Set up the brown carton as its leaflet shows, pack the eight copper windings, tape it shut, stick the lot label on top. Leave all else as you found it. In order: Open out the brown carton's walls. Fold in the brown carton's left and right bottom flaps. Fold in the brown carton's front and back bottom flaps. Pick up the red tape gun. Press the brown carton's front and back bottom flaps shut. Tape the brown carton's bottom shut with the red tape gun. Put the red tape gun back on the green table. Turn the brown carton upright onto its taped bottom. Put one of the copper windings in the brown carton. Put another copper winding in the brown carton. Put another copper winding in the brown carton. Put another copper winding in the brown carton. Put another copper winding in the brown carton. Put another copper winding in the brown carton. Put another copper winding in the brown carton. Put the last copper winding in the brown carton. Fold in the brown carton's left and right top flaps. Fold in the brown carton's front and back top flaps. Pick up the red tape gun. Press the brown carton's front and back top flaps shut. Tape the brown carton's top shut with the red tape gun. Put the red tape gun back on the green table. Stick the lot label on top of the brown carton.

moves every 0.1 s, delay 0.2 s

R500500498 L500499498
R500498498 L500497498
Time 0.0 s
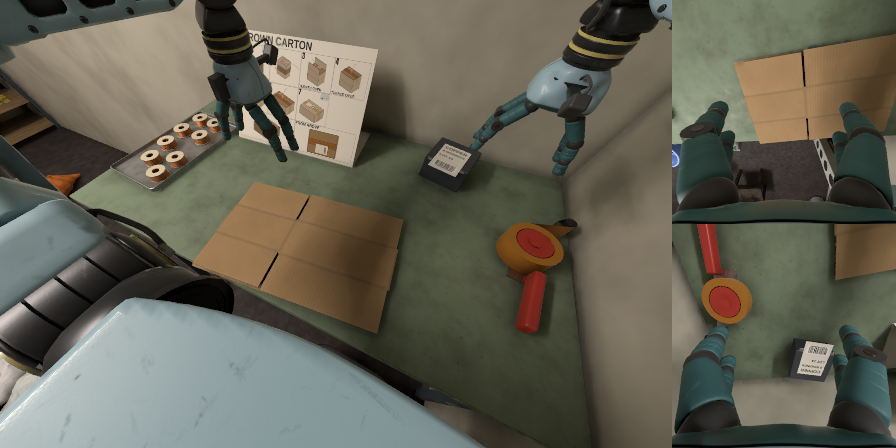C555 R579564335500600500412500547112t519434631i519566631m481566631r481434631e590521260 L463566345500600500588500453112t519566631i519434631m481434631r481566631e402518299 E529555

R500493498e499494501 L500493498e501492501
R500485498e499487501 L500486499e501485501
R500477498e499479501 L501478499e501477501
R501471498e498475502 L501471498e502472501
R501467498e497472502 L501466498e502469500
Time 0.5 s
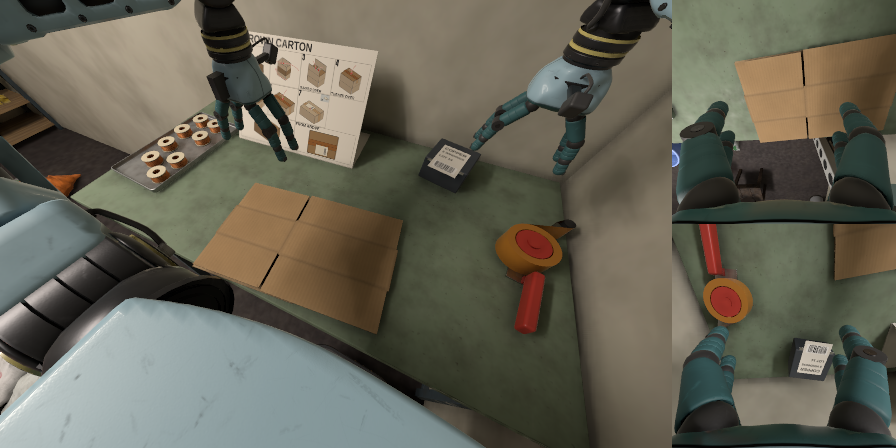C555 R579564335500600500412500547112t519434631i519566631m481566631r481434631e590520260 L463566345500600500588500453112t519566631i519434631m481434631r481566631e402517299 E529555

R501467498e497472502 L500466498e502469500
R500469498e497473502 L500469498e502471500
R500473499e498475501 L500473498e501473501
R500474499e499475501 L500474499e501473501
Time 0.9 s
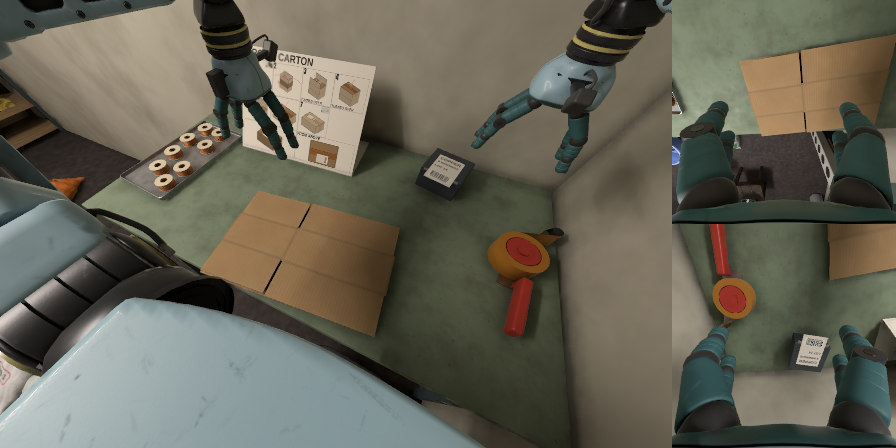C555 R579563335500600500412500547112t519434631i519566631m481566631r481434631e589521260 L463565345500600500588500453112t519566631i519434631m481434631r481566631e402517299 E529555

R500473498e499474501 L500472499e501472501
R500474498e500474501 L500473499e501472501
R501472498e499473501 L500471498e501471500
R501472498e499473501 L500472498e501471501
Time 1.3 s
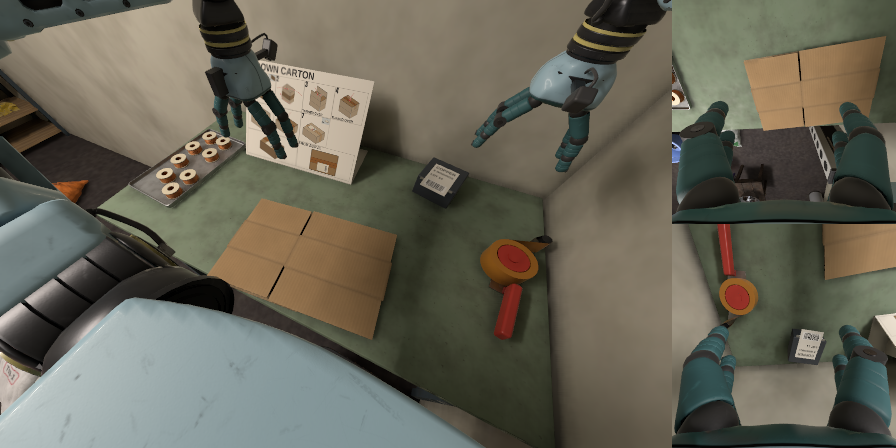C555 R579562335500600500412500547112t519434631i519566631m481566631r481434631e589521260 L463565345500600500588500453112t519566631i519434631m481434631r481566631e402517299 E529555

R501471498e499473501 L501471498e501471501
R500472498e499473501 L501472498e501471501
R500474498e500474501 L501474498e501472501
R500480498e501476501 L500479498e500475501
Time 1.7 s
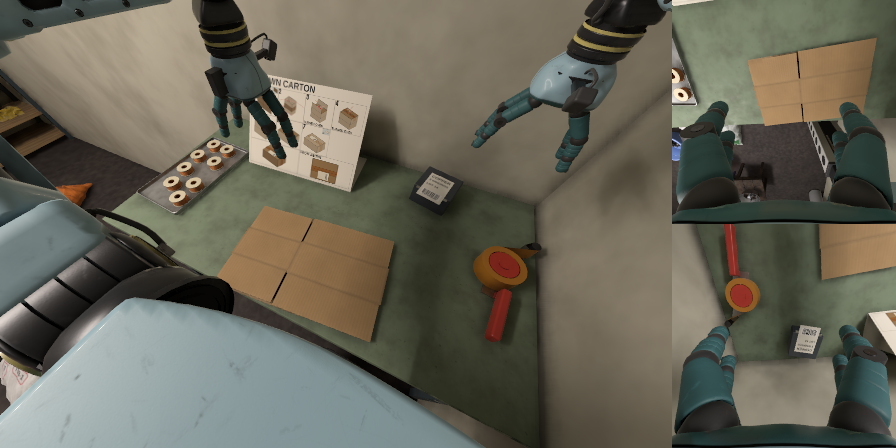C555 R579562335500600500412500547112t519434631i519566631m481566631r481434631e589520260 L463565345500600500588500453112t519566631i519434631m481434631r481566631e402516299 E529555

R500487498e501484501 L500487498e500483501
hold
hold
hold
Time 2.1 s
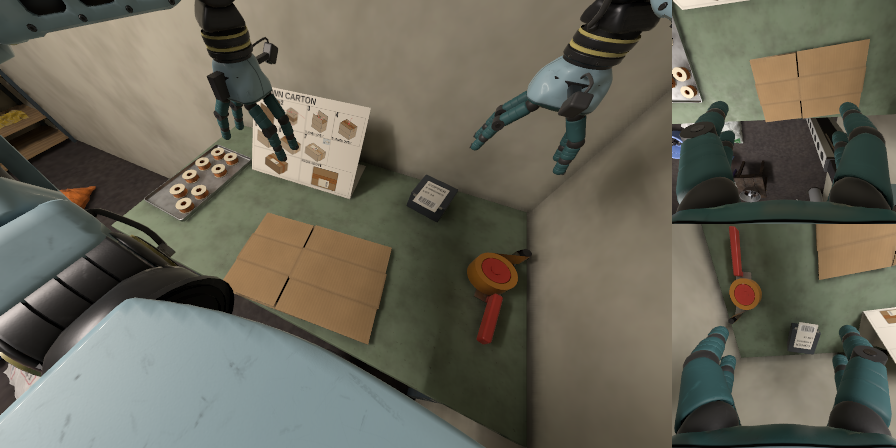C555 R579564335500600500412500547112t519434631i519566631m481566631r481434631e590521260 L463567345500600500588500453112t519566631i519434631m481434631r481566631e402518300 E529555

hold
B500503500
B498510501
B496519503
B494529505
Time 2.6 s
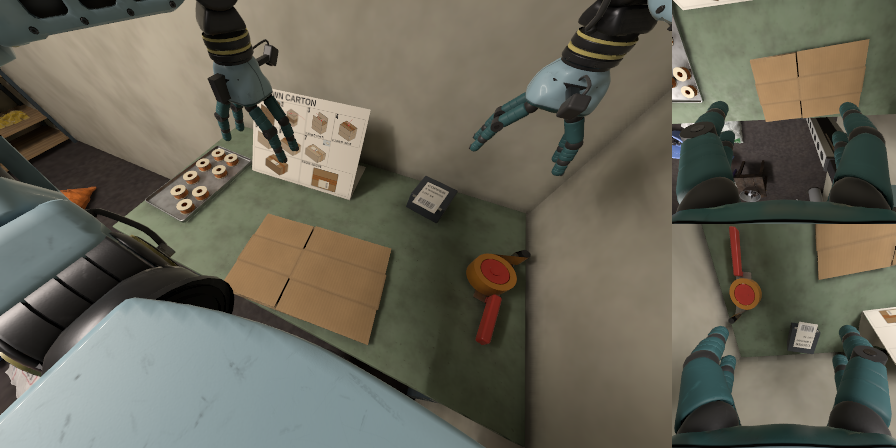C555 R579564335500600500412500547112t519434631i519566631m481566631r481434631e588522261 L463567345500600500588500453112t519566631i519434631m481434631r481566631e400518300 E529555

L494500500 B493538506
B491546507
B490552508
B489557509
